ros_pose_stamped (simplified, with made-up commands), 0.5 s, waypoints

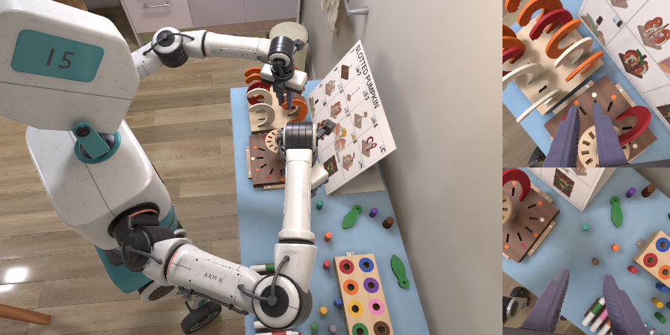R 443 -280 304, 14 0 -99, 0 -100 0, 47. L 616 23 222, 15 8 -98, 49 -87 0, 19. Base. Camera 136 -567 1138, 24 43 -87, 82 -56 -6
right_pose: {position: {x: 0.4431, y: -0.2799, z: 0.3037}, orientation: {x: -0.998, y: 0.002, z: -0.069, w: 0.001}}
right_gripper: {position: 0.0465}
left_pose: {position: {x: 0.6159, y: 0.0226, z: 0.2220}, orientation: {x: -0.963, y: -0.255, z: -0.085, w: 0.020}}
left_gripper: {position: 0.0189}
base: {forward: 0.0000, left: 0.0000, turn_left: 0.000}

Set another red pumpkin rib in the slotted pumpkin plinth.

left_pose: {position: {x: 0.6195, y: 0.0808, z: 0.2120}, orientation: {x: -0.843, y: -0.535, z: -0.051, w: 0.030}}
base: {forward: -0.0005, left: 0.0000, turn_left: 0.000}
